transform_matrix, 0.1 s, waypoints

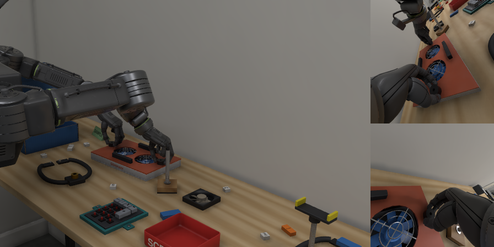R 594 -25 44, 0 0 -100, 75 -66 0, 19, tips 13 23 104, 20 55 105, 5 55 106, -8 36 47, -18 35 43. L 541 207 44, 0 0 -100, -52 85 0, 19, tips 13 -24 104, 21 -55 105, 5 -56 104, -8 -35 48, -18 -35 43. Base. Camera -202 -1167 629, 59 75 -31, 79 -61 3
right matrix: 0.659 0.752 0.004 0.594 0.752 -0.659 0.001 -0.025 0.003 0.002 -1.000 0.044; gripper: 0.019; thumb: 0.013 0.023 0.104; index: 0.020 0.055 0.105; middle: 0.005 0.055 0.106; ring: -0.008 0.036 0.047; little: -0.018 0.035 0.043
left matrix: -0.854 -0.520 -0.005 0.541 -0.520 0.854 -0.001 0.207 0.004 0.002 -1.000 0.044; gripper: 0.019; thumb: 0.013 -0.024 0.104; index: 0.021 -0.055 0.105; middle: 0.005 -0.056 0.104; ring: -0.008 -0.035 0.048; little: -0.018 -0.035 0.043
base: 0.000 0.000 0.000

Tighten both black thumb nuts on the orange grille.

right matrix: 0.598 0.802 -0.006 0.595 0.802 -0.598 0.002 -0.025 -0.002 -0.006 -1.000 0.044; gripper: 0.020; thumb: 0.013 0.022 0.104; index: 0.020 0.056 0.105; middle: 0.005 0.056 0.106; ring: -0.009 0.034 0.047
left matrix: -0.811 -0.585 0.003 0.540 -0.585 0.811 -0.004 0.207 0.000 -0.005 -1.000 0.045; thumb: 0.013 -0.023 0.104; index: 0.021 -0.056 0.105; middle: 0.005 -0.057 0.104
base: 0.000 0.000 -0.001
